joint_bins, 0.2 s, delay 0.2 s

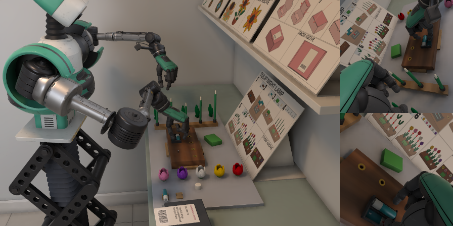R joints 65 14 -88 103 25 -91 80, 421 73 64, 1 -10 -100, 99 11 0, 15, tips 15 26 124, 15 68 126, 7 44 70, -10 41 62, -22 39 57. L joints 115 105 -113 125 105 -59 -27, 355 322 184, -6 -7 -100, -71 70 -1, 12, tips 15 -28 124, 15 -66 125, 6 -44 74, -10 -40 66, -22 -39 60. Torso joints 318. Base. Camera 456 -1187 723, -5 91 -40, 100 4 -2

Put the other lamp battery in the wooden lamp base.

128 161 127 155 130 137 126 41 128 128 128 128 128 128 127 128 129 128 128 129 128 128 129 128 128 128 128 128 128 128 33 128 128 128 128 128 128 128 128 128 128 128 128 128 128 128 128 128 128 128
